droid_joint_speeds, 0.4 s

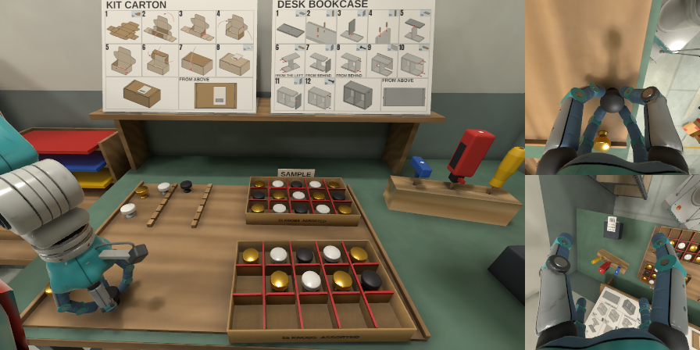R joints 128 21 -92 57 -71 105 147, 496 -43 569, 24 -34 -91, 4 94 -34, 126, tips 0 -73 123, 72 0 123, 0 72 123, -72 0 123. L joints 24 83 -91 130 -151 49 -19, 151 388 37, 1 0 -100, -13 -99 0, 31, tips 0 22 123, 22 0 124, 0 -22 124, -21 0 124. Torso joints 590. Base. Head 37 32. Camera 147 54 406, 68 51 -53, 60 -80 0

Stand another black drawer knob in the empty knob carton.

[0.00, 0.00, 0.00, 0.00, 0.00, 0.00, 0.00, 0.00, 0.000, 0.000, 0.000, 0.000, 0.000, 0.000, 0.000, 0.000, 0.000, 0.000, 0.000, 0.000, 0.01, 0.02, 0.00, 0.03, 0.01, 0.01, 0.00, 0.88, 0.000, -0.003, -0.002, -0.005, 0.000, -0.003, 0.000, 0.005, -0.002, 0.005, 0.000, -0.002, 0.000, 0.000, 0.000, 0.000, 0.00, 0.00]
